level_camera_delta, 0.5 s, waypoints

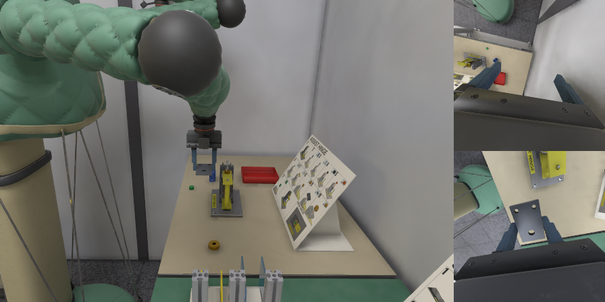R -63 381 920, 0 100 0, 100 0 3, 51. L -315 -39 1563, 0 100 0, -2 0 100, 110. Base. Camera 602, 1 33 94, 100 -3 0

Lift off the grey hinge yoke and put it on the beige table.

R459562407500500500490 L499499498500500500500
